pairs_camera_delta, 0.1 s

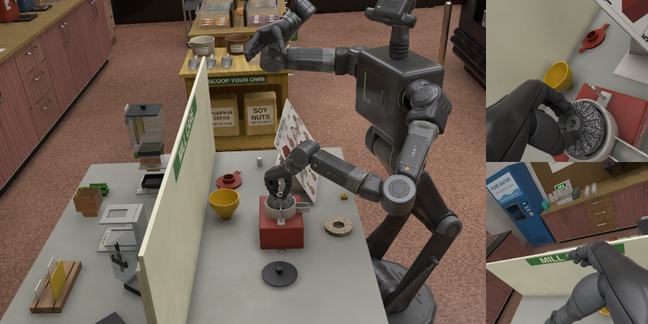R 71 -343 1591, -10 88 -47, -98 -2 19, 96, tips 15 -12 123, 21 106 124, 4 106 125, -13 107 122, -28 104 102. L 122 107 1726, 3 86 50, 80 28 -52, 16, tips 14 -26 124, 23 -59 126, 6 -55 125, -10 -43 56, -22 -42 51. Base. Camera 1133, -7 -86 -50

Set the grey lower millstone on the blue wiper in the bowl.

R: position x=+0 y=+0 z=+0 | L: position x=+0 y=+4 z=+3 rotation rx=+0.0 ry=+0.1 rz=+0.0 grip=-15 thumb thumb_x=+5 thumb_y=-25 thumb_z=-8 index index_x=-3 index_y=+19 index_z=-8 middle middle_x=-1 middle_y=+8 middle_z=-4 ring ring_x=+0 ring_y=+1 ring_z=+0 little little_x=+0 little_y=+0 little_z=+0 | base forward=+0 left=+0 turn_left=+0.0
